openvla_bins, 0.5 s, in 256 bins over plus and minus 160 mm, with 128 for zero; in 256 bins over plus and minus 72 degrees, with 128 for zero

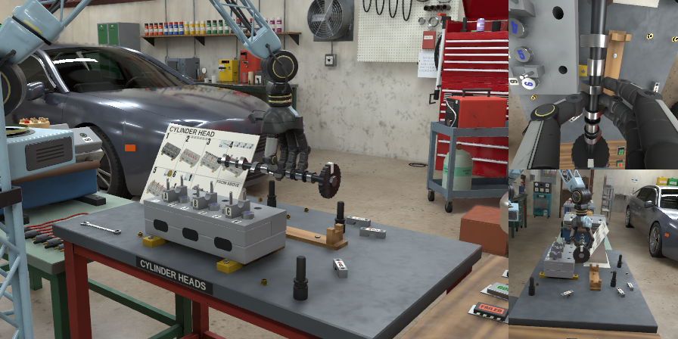R 77 3 1451, 6 96 28, 63 -25 74, 11, tips 0 -17 175, 30 23 178, 0 17 178, -30 30 178. Camera 524, 0 -98 -21

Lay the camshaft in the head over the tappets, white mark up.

51 127 98 124 128 130 0 128 128 128 128 128 128 128 128 128 128 128 128
